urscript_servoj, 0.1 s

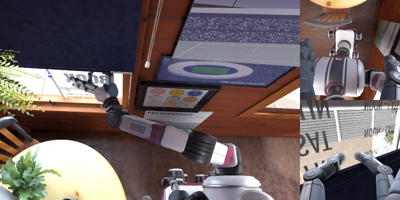R joints 155 -3 -22 91 79 44 -138, 668 -562 1271, 44 -90 -8, 90 44 1, 15, tips 0 -17 145, 23 103 129, 0 16 147, -23 103 129. L joints 163 -5 76 51 153 115 -27, 386 -57 1384, 0 0 -100, 0 -100 0, 126, tips 0 76 145, 23 -74 147, 0 -74 147, -23 -74 147. Torso joints 175. Camera 545 -104 2163, -10 -36 -93, -99 -1 11
servoj([2.7102, -0.0600, -0.3925, 1.5905, 1.3707, 0.7699, -2.4156]) # right
rq_move(224) # right
set_thumb([0.000, -0.017, 0.145]) # right
set_index([0.023, 0.103, 0.129]) # right
set_middle([0.000, 0.016, 0.147]) # right
set_ring([-0.023, 0.103, 0.129]) # right
servoj([2.8425, -0.0880, 1.3329, 0.8829, 2.6689, 2.0135, -0.4749]) # left
rq_move(0) # left
set_thumb([0.000, 0.076, 0.145]) # left
set_index([0.023, -0.074, 0.147]) # left
set_middle([0.000, -0.074, 0.147]) # left
set_ring([-0.023, -0.074, 0.147]) # left
set_torso([0.175])

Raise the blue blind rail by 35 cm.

servoj([2.6858, -0.0797, -0.3693, 1.5911, 1.3971, 0.7918, -2.4168]) # right
rq_move(150) # right
set_thumb([0.000, -0.040, 0.144]) # right
set_index([0.023, 0.102, 0.129]) # right
set_middle([0.000, 0.033, 0.147]) # right
set_ring([-0.023, 0.102, 0.129]) # right
servoj([2.8405, -0.0891, 1.3321, 0.8812, 2.6682, 2.0135, -0.4762]) # left
